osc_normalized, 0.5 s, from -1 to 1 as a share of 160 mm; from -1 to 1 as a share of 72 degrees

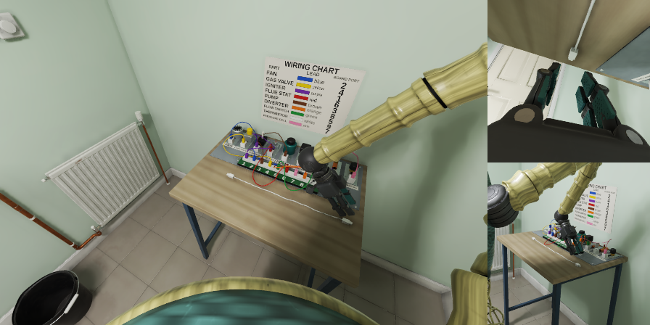R 533 -358 88, -31 -64 -70, 90 -43 -1, 41. Base. Camera 133 2 684, 72 2 -69, 3 -100 0

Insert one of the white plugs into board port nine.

[-0.003, -0.010, -0.091, -0.024, 0.012, 0.007, 0.27, 0.000, 0.000, 0.000]
